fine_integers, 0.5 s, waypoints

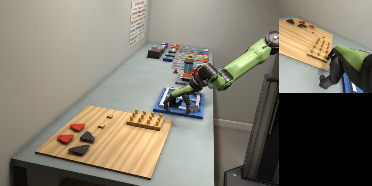R 543 -567 63, 18 -1 -98, -10 -100 -1, 38, tips 15 10 115, 15 83 115, 6 44 74, -10 40 66. Base. Camera 1703 -445 592, -90 -23 -36, -27 96 7
54313,-56706,6273,-31244,1527,-2766,3822,1524,1041,11482,1522,8345,11531,620,4380,7380,-980,4010,6611,0,0,0

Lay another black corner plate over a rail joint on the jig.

54346,-56744,6202,-31254,1526,-2771,3833,1583,1088,11490,1524,8363,11534,621,4381,7328,-981,3981,6626,15689,-730,-937
